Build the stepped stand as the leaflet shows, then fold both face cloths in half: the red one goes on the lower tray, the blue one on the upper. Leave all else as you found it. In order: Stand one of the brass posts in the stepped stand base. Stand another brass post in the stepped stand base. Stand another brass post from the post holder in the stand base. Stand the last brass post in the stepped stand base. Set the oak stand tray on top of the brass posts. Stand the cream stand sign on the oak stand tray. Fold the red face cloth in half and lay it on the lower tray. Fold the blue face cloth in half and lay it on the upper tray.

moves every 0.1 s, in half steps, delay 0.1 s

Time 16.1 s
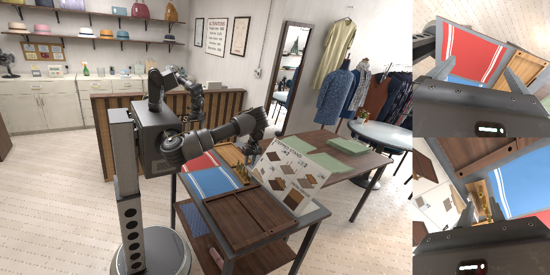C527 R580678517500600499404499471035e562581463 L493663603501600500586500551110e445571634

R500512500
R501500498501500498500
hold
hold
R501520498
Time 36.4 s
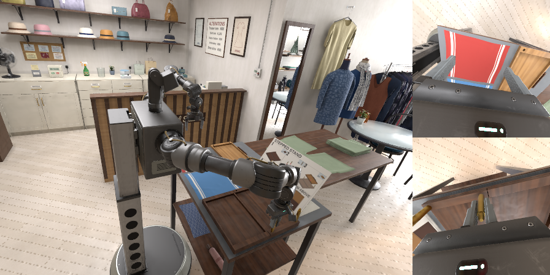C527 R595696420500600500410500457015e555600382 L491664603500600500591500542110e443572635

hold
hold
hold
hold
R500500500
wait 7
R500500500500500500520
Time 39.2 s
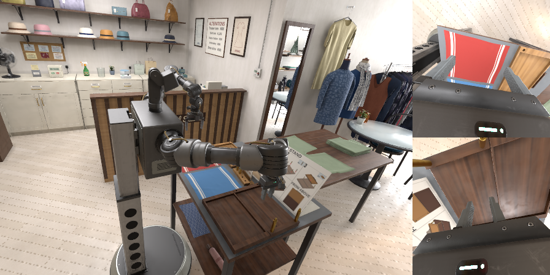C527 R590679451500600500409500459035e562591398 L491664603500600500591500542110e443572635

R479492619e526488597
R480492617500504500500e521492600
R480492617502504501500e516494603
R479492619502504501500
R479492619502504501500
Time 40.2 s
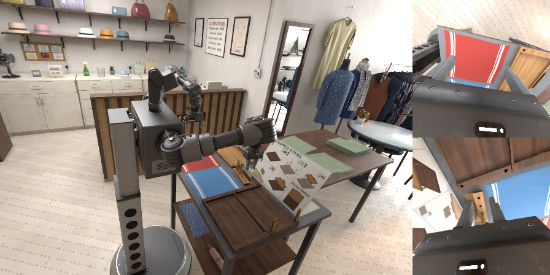C527 R579676508499600500406499465035e567587448 L491664603500600500591500542110e443572635

R482494618501504498500e459486617
R482502611e460504609
R484516597502502501500e463520596
R490532564e477528564
R497538532e490530535
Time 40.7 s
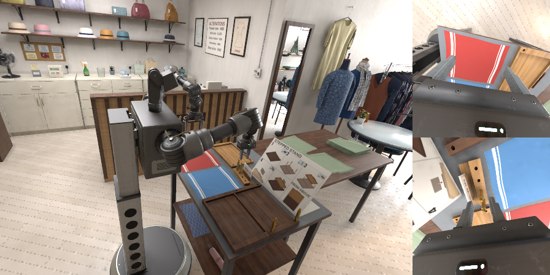C527 R575677534500600500405500468035e558587475 L491664603500600500591500542110e443572635

R500528508e500524513
R500514500
hold
hold
R500502500
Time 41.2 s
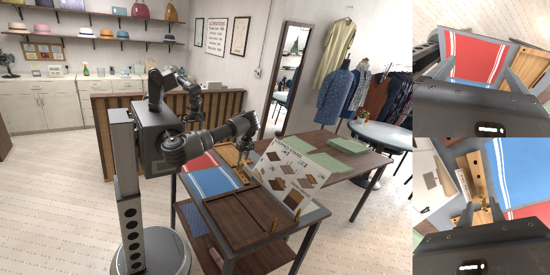C527 R575681536500600500405500468035e557591480 L491664603500600500591500542110e443572635

R500518500
R501540498500502500495
R501562498
R502574501500500500493
R500574500
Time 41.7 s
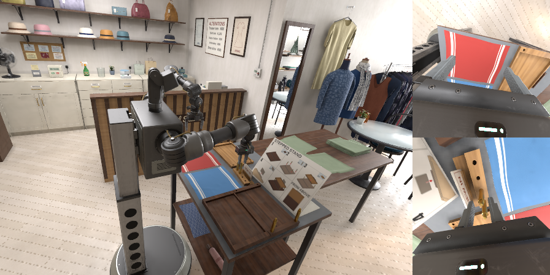C527 R575690536500600500405500468028e558596480 L491664603500600500591500542110e443572635

R500562500
R498538499
hold
hold
R500498500500500500472
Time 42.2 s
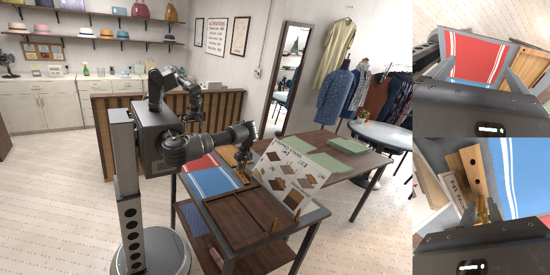C527 R575700536500600500405500468028e558605482 L491664603500600500591500542110e443572635

hold
hold
hold
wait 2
R501480498
R501458498
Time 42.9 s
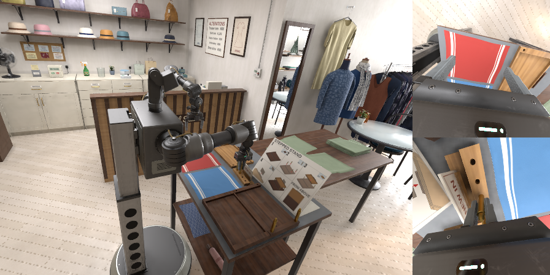C527 R575700536500600500405500468015e558605482 L491664603500600500591500542110e443572635

R497432489
R491422474500498500500e508434467
R484438441500496500500
R475468414500492500500
R469494393500492500500
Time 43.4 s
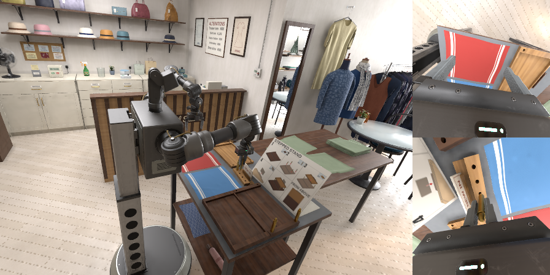C527 R573686531500600500406500467015e560593475 L491664603500600500591500542110e443572635

R470500389500492500500
R470502389499492502500
R469502393499492502500
R468502397498492501500
R470502404498492499500e508492417
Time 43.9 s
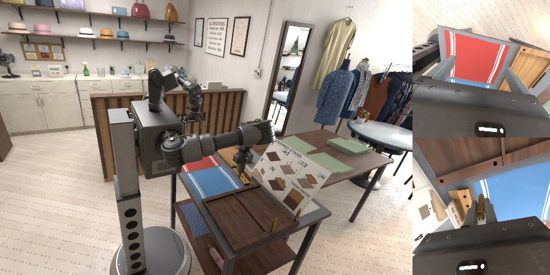C527 R567686506500600501408500460015e568591450 L491664603500600500591500542110e443572635

R477502422500494500500e503492432
R483500443499496502500e501494448
R491500468e500498471
Re499496489
hold
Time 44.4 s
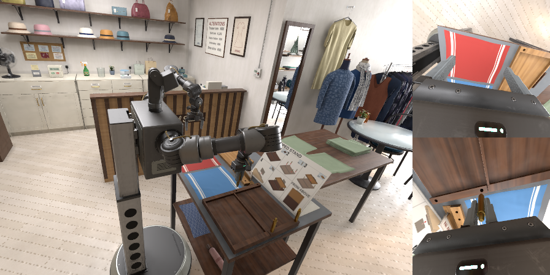C527 R562686489500600500410500456015e569589435 L491664603500600500591500542110e443572635

hold
R500498500
hold
hold
R501510498
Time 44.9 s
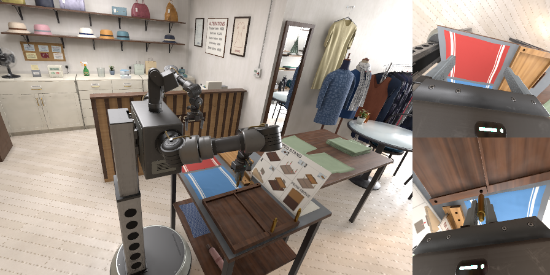C527 R562686488500600500410500456015e569589435 L491664603500600500591500542110e443572635

R501522498
R501530498
R501528498
R500526500
R498526499
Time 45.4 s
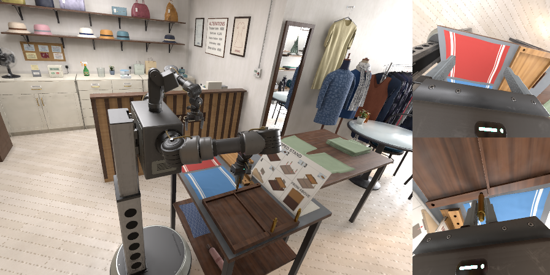C527 R562692488500600500410500456015e570593435 L491664603500600500591500542110e443572635

R498526499
R500524500
hold
hold
R500502500
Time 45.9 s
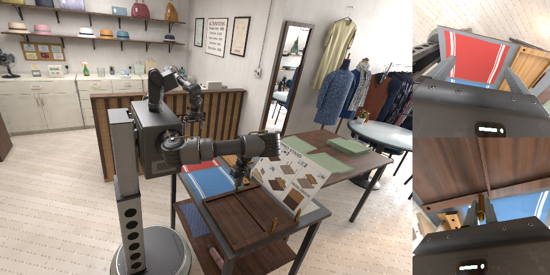C527 R562697488500600500410500456015e570597436 L491664603500600500591500542110e443572635

hold
hold
R500500500
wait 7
R500500500500500500520
hold
hold
hold
R500494500
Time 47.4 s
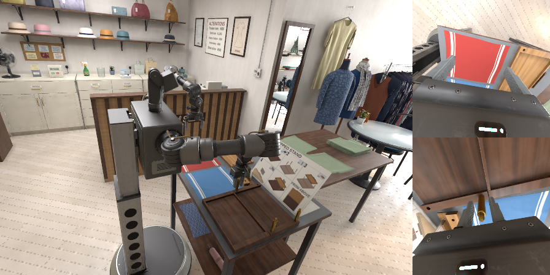C527 R562697488500600500410500456035e570597436 L491664603500600500591500542110e443572635

R500478500
R500452500
R498422499
R499398504
R503390518e479422500
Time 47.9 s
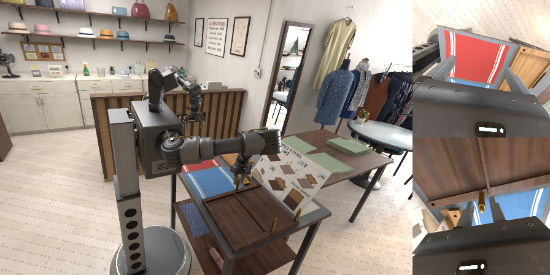C527 R562689488500600500410500456035e569592435 L491664603500600500591500542110e443572635

R507402542500502500500e478430525
R513436575500504500500
R519472604500506500500
R523492619500508500500
R523500621500508500500
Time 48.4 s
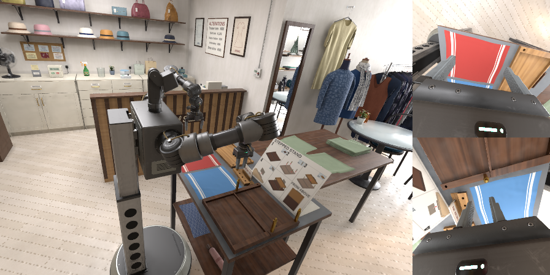C527 R564670501500600500409500458035e565579443 L491663603500600500591500542110e443572635

R521500621500508500500
R521500621500508500500e465510619
R521502619501508498500
R522506615501508498500
R517528597501506498500
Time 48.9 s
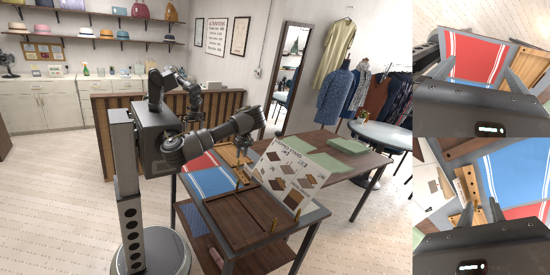C527 R569670529499600499406499465035e558582472 L491664603500600500591500542110e443572635

R515548575
R510558543502502499500
R506552516
R502534499
hold
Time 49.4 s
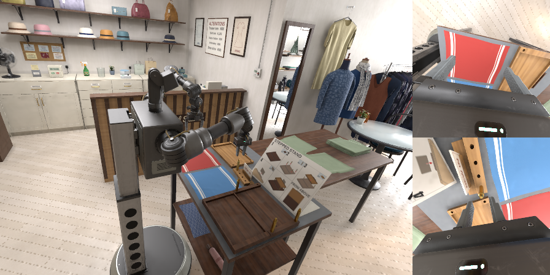C527 R572679545500600500405500468035e551592489 L491664604500600500591500542110e443572635

hold
hold
R499520502
R499542502500500500495
R500566500
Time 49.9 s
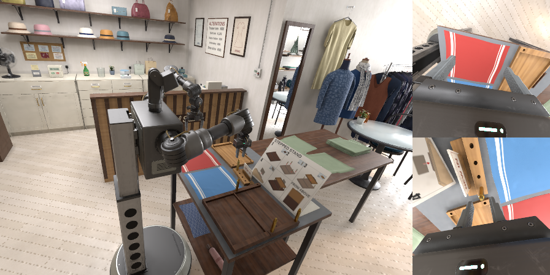C527 R572682545500600500405500468035e552594489 L491664603500600500591500542110e443572635

R500576500500500500493
R500574500
R500562500
R501536498
hold
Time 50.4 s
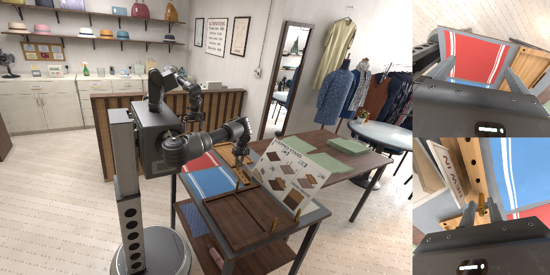C527 R572698545500600500405500468028e552605491 L491664603500600500591500542110e443572635

hold
R500500500500500500472
hold
hold
hold
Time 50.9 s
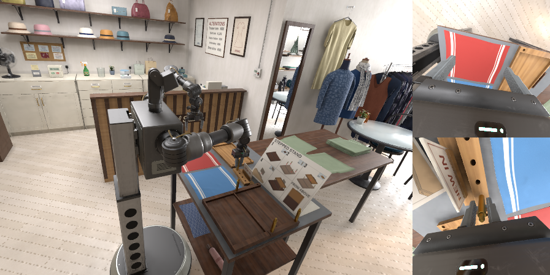C527 R572700545500600500405500468016e552607491 L491664603500600500591500542110e443572635

hold
hold
R500480500
R500458500e499460496
R500426500e498440493
R502410494
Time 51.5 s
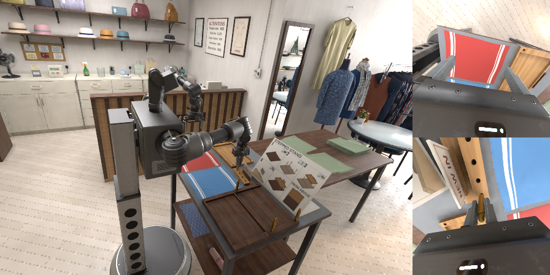C527 R572695545500600500405500468015e552604491 L491664603500600500591500542110e443572635

R513410477500498500500
R528426454500496500500
R546458428500494500500
R556482414500492500500
R561498405499492502500
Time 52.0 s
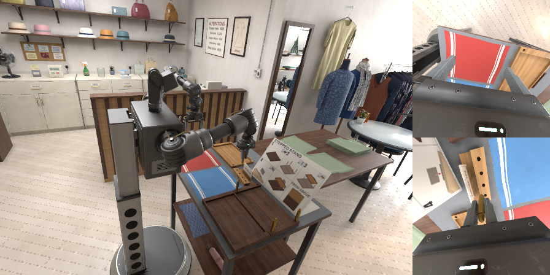C527 R578679536500600500406500465015e555590482 L491664603500600500591500542110e443572635

R561500405500492500500
R561500405500492500500
R558500409500492500500e522486432
R555510414498492499500e519498443
R547522424498494499500e517508451
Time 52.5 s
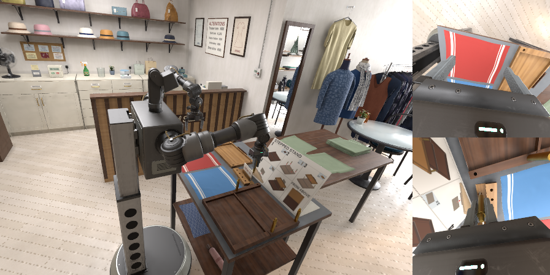C527 R592679514500600500409500459015e563588464 L491664603500600500591500542110e443572635

R531536451e513520469
R515540477500498500500
R504528495
R500510500
hold
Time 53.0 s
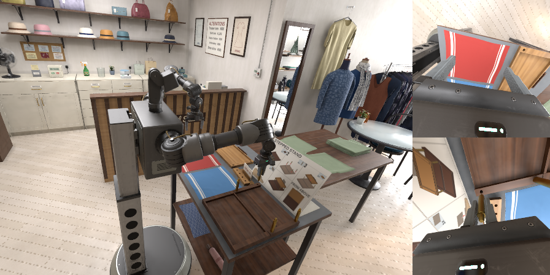C527 R598687506500600500410500456015e566592458 L491664603500600500591500542110e443572635

hold
hold
hold
hold
R499510502
R498522501
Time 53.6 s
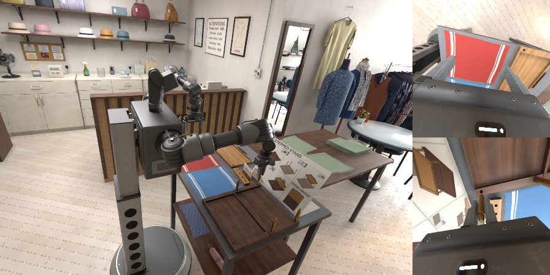C527 R598687506500600500410500456015e566592458 L491664603500600500591500542110e443572635

R498528501
R500526500
R500524500e505526497
R498526499e506530493
R498526499
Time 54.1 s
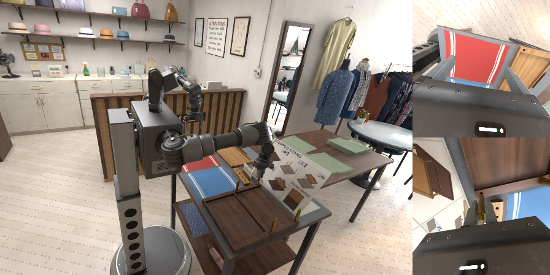C527 R598693506500600500410500456015e567597458 L491664603500600500591500542110e443572635

R500524500
hold
hold
hold
R498502499500500500520
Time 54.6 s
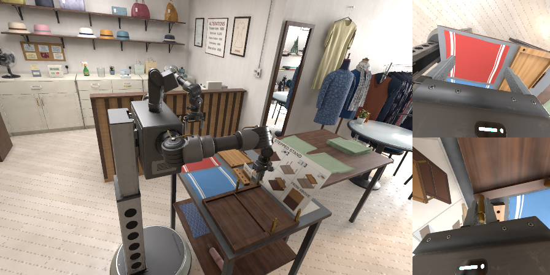C527 R598697506500600500410500456015e567601458 L491664603500600500591500542110e443572635

hold
hold
R500500500
R500490500
R500476500
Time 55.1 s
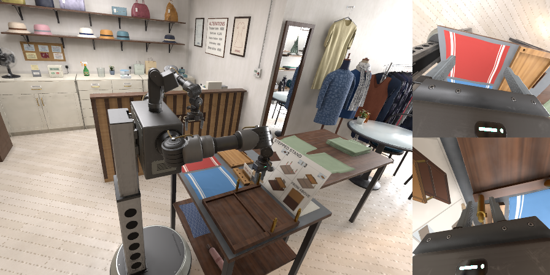C527 R598697506500600500410500456035e568601458 L491664603500600500591500542110e443572635

R499454502
R496434505
R489428517500502500500
R475440534500506500500
R468462545500508500500
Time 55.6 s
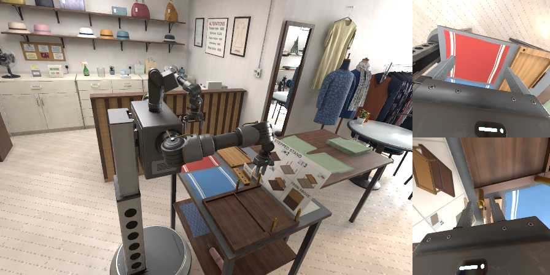C527 R597686507500600500410500457035e567594458 L491664603500600500591500542110e443572635

R471482543500508500500
R479494529
R490500514
hold
hold
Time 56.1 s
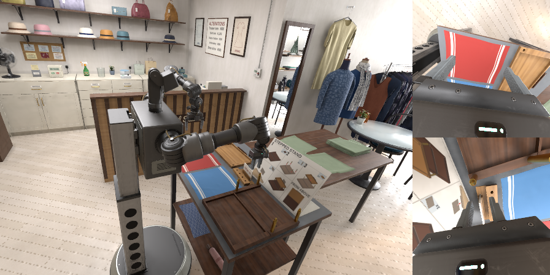C527 R591681515500600500408500461035e565592463 L491664603500600500591500542110e443572635

hold
B500500501
B500500511
B500500528
L498500501 B500500547
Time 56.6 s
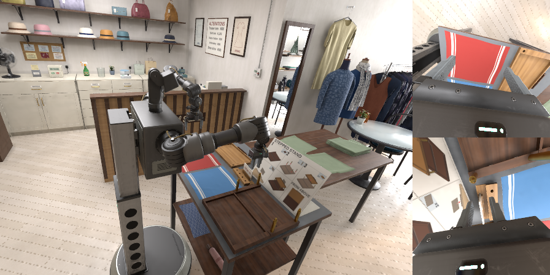C527 R591681518500600500409500459035e565592464 L489664604500600500590500544110e442572635

R496498507 B500500557
B500500557
L498500501 B500500547
B500500530
R504500493
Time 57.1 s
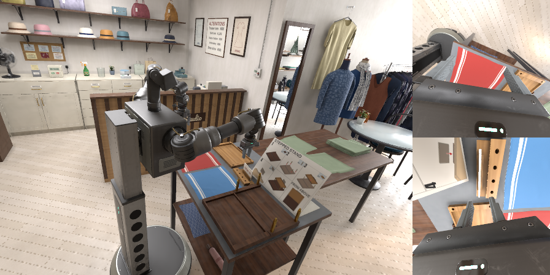C527 R581681547500600500418500443035e566592489 L465664613501600500580500560110e414572634

R507502492 L506498495
hold
hold
hold
hold
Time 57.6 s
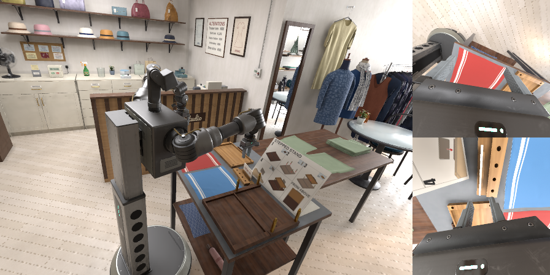C527 R582681547500600500418500443035e566592491 L465664613500600500580500560110e411572634

R498498499
hold
hold
hold
hold
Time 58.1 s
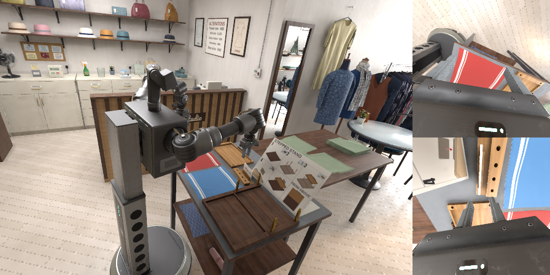C527 R582681547500600500418500443035e566592491 L465664613500600500580500560110e411572634

R486506513500502500500 L521510500500502500484
R469516528500506500500 L546520499500504500469
R448528549500510500500 L579532500500506500500
R436536562500512500500 L599542502500508500465
R425540572500512500500 L612548504500508500500
